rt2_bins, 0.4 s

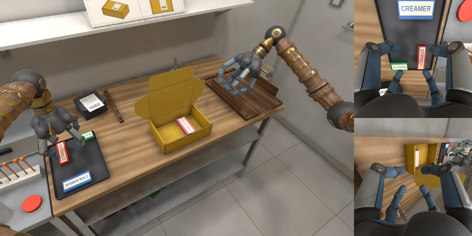R 700 -280 1043, 0 71 -70, 71 50 50, 64, tips 0 -42 179, 42 0 179, 0 42 179, -42 0 178. L 789 433 957, -1 -1 -100, -71 70 0, 96, tips 0 58 179, 58 0 179, 0 -58 179, -57 0 179. Base. Camera 164 308 1607, 60 -36 -72, -49 -87 3

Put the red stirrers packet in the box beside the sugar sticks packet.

0 128 128 128 128 128 128 171 128 128 128 128 128 128 128 128 128 128 128 128 152 156 124 128 128 128 130 128 128 128 128 128 128 128 128 128 128 128 128 128 128 128
